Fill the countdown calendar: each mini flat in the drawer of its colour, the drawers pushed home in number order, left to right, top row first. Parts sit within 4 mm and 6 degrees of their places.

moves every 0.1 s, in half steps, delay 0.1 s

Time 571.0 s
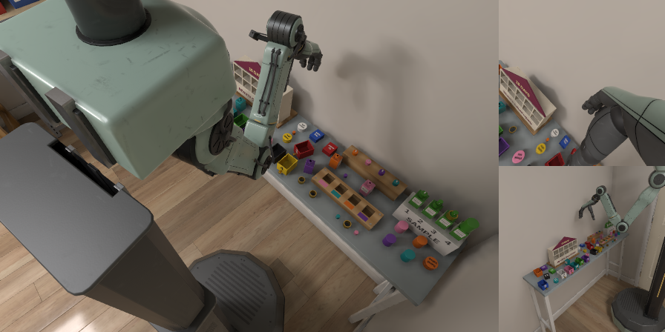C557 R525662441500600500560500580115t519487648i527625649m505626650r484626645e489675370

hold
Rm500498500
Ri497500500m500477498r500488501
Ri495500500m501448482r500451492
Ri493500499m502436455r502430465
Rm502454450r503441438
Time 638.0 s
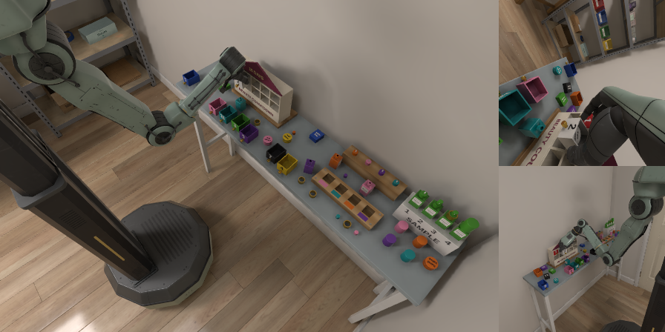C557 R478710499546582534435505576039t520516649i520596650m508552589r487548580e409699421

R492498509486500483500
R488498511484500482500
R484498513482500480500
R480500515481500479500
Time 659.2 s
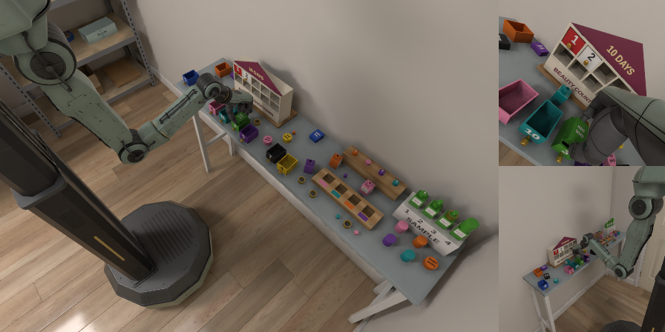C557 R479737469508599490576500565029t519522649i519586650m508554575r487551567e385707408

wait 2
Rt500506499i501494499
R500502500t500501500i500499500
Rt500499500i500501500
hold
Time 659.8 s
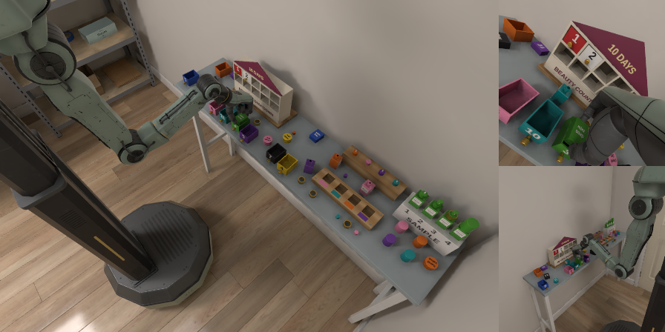C557 R479738469509599490576500565030t519521649i519587650m508554575r487551567e385707408

Rt500499500i500501500
Rt500498500i500501500
R500490500t500495500i500505500m500500501r500500501
R501480498500502500500i500506500m500499506r500498506
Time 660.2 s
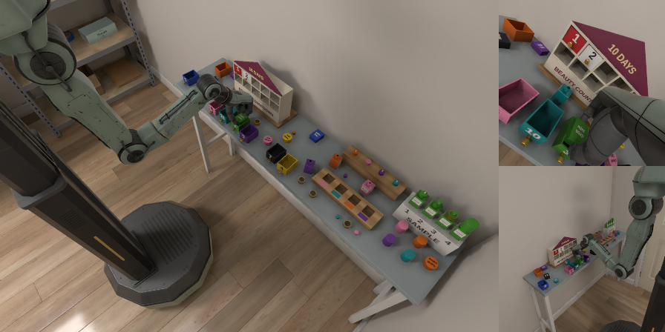C557 R479738469508599490576500565032t519520649i519589650m508554575r487551567e385707408

R505480497502510501500t500498500i500504500m500499507r500499506
R508486496505522504500t500501500m500500507r500499506
R511494496506530505500t500502500m500500507r500499506
R514498496509534505500m500500506r500499505
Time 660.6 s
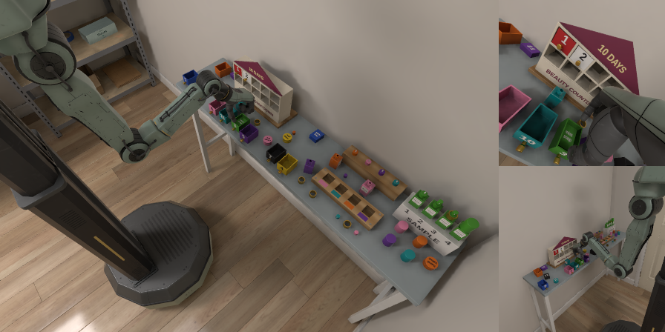C557 R481734469505600492585500553036t519518649i519594650m508553584r487549575e387707409

R514500496509536505500i500499500m500499505r500499504
R513500497509536502500
R511500496509536502500
R512500495509536502500
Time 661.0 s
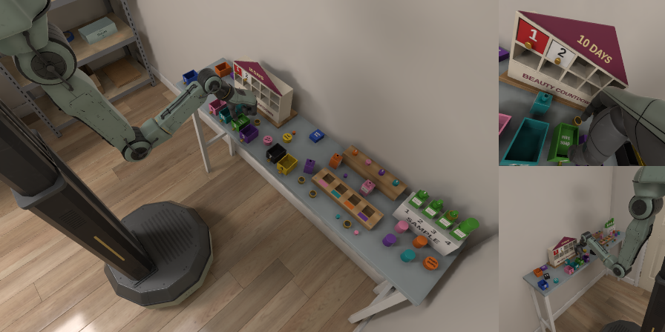C557 R483734468501600498595499531035t519518649i519593650m508552589r487548579e388706410

R512500495509536502500
R511500496510536500500
R511498496510536500500
R510496498510536500500
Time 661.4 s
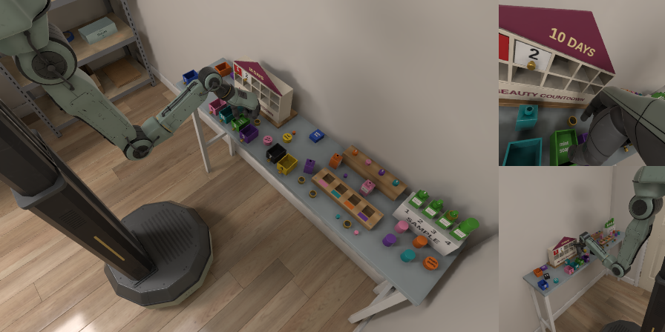C557 R486734467500600506600500504035t519518649i519593650m508552589r487548579e389706412

R510494498511536499500
R511494496510534498500
R508494496508532499500
R507494498508532499500
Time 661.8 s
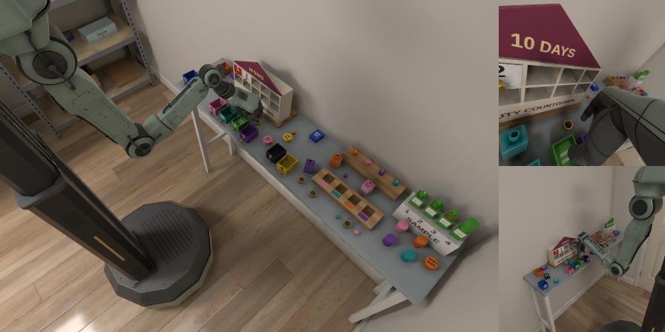C557 R488733467504599514597500474035t519518649i519593650m508552589r487548579e391705414

R507500498507526498500
R506508499505520497500
R503516500501512498500
R500518500500506500500
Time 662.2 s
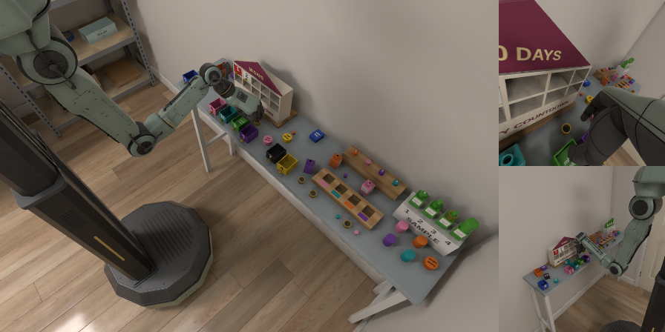C557 R489734467508598517591500459035t519518649i519593650m508552589r487548579e391705415

R500510500
R500504500
hold
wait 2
R500508500
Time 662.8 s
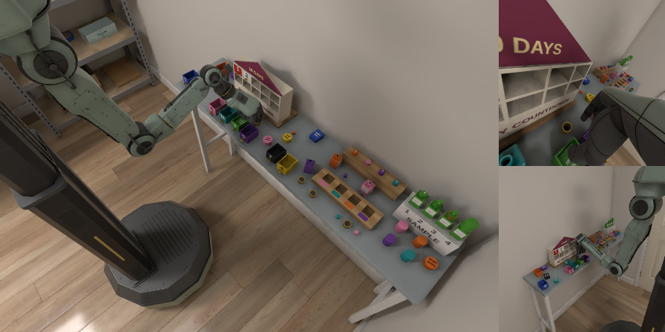C557 R490736467508598517591500458035t519518649i519593650m508552589r487548579e391705415

R500516500
R498520499
R500520500
R503514503
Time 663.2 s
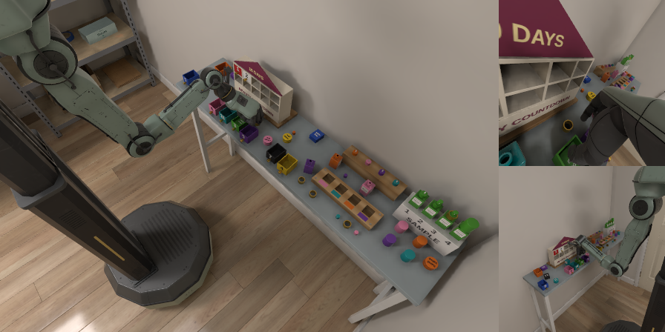C557 R489739467508598517591500458035t519518649i519593650m508552589r487548579e390705414

R508508506
R511504509
R511500509
R511498509
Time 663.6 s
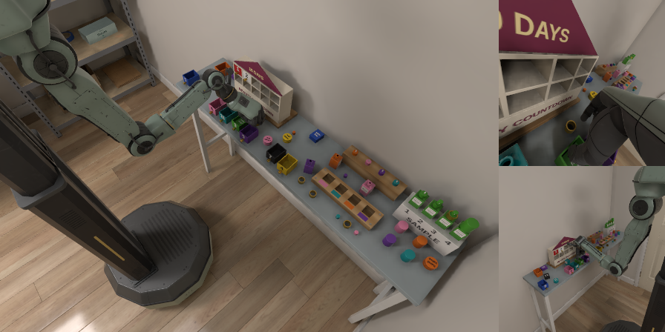C557 R492741468508598517591500458035t519518649i519593650m508552589r487548579e392705416

R508500506
R506500505
hold
hold
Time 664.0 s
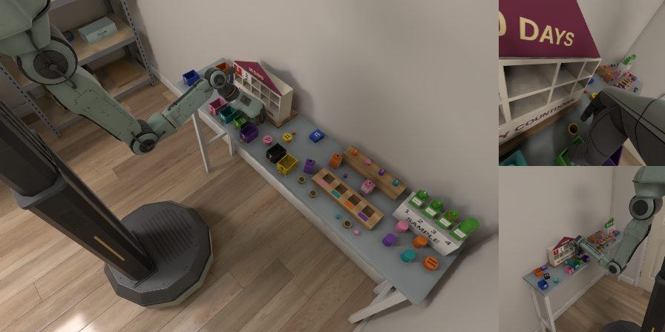C557 R493741469508598517591500458035t519518649i519593650m508552589r487548579e393705417

hold
R500492500
R499482502501500498500
R494474501503504500500
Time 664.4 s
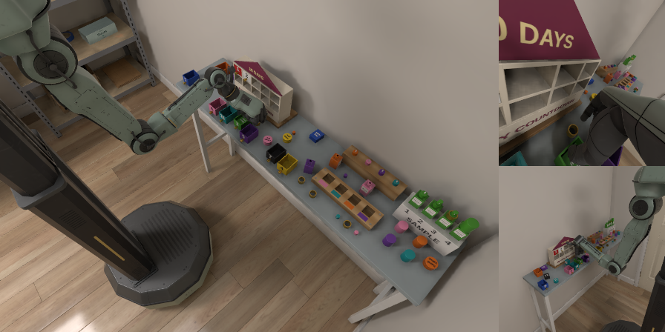C557 R493740470508598517591500458035t519518649i519593650m508552589r487548579e393704417

R488474498504510498500
R478482498507520495500
R468496497509526495500
R466500498511530493500
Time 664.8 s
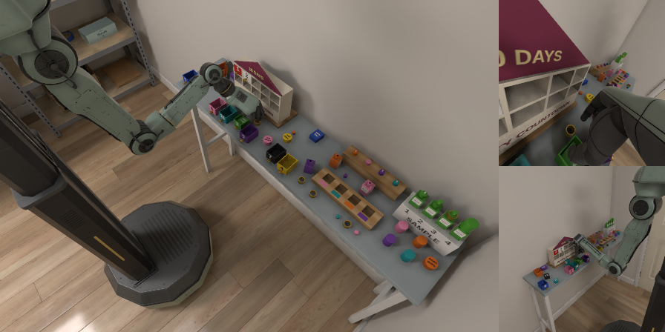C557 R490735469513597520586500448035t519518649i519593650m508552589r487548579e392705417

R466502498511530493500
R468502497509528492500
R471504497508524494500
R477502499507518495500
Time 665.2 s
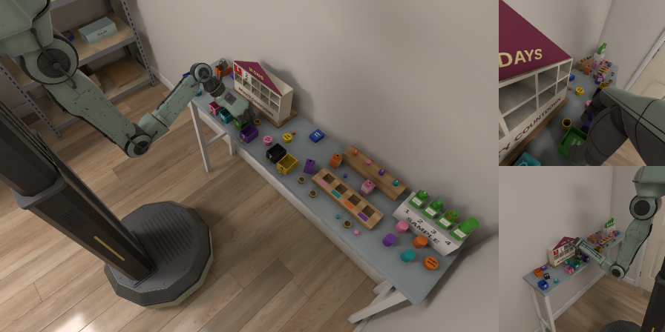C557 R482736469524594524571500430035t519518649i519593650m508552589r487548579e386706414

R483500502504514495500
R489502501503510497500
R493504499501506498500
R497504500
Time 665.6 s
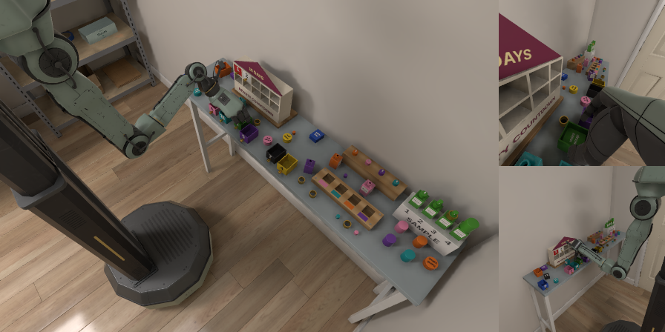C557 R479736469529593524565500424035t519518649i519593650m508552589r487548579e384706414

hold
R500500500
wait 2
R505502504
R511506509
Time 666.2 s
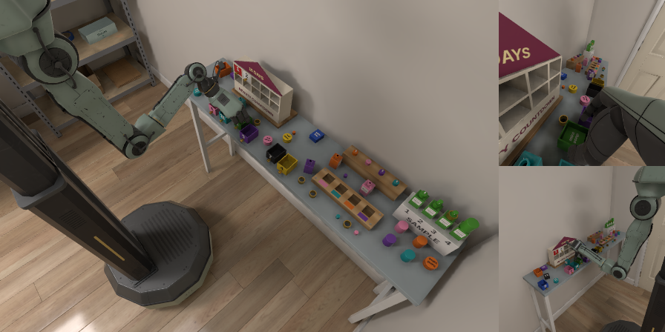C557 R479736469529593524565500424035t519518649i519593650m508552589r487548579e384706414

R517512514500502500500
R519516518
R514520514500502500500
R508520506
